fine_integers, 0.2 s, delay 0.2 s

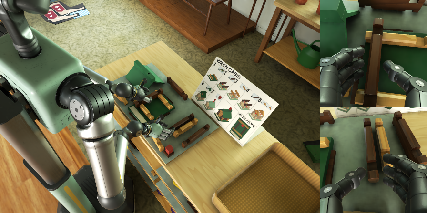R 424 -279 78, 75 -27 -60, -30 -95 5, 29, tips 0 -22 144, 23 24 146, 0 24 146, -23 23 146. L 520 -51 79, 67 -7 -74, -18 -98 -7, 32, tips 0 26 145, 23 -24 147, 0 -24 147, -23 -24 147. Base. Camera -156 -684 1181, 48 38 -79, 64 -77 2
42358,-27945,7759,26382,-3763,13003,2889,0,-2239,14353,2303,2419,14612,0,2420,14636,-2303,2334,14615,52034,-5134,7910,29129,-3121,11327,3216,0,2575,14476,2303,-2440,14658,0,-2411,14678,-2303,-2433,14668,0,0,0

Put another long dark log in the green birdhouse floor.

42392,-27944,6681,26385,-3759,13005,3178,0,-2565,14452,2303,2369,14709,0,2435,14630,-2303,2394,14611,52286,-2719,14052,28313,-4537,11425,3593,0,2747,14467,2303,-2558,14655,0,-2614,14674,-2303,-2541,14665,10,-20,1
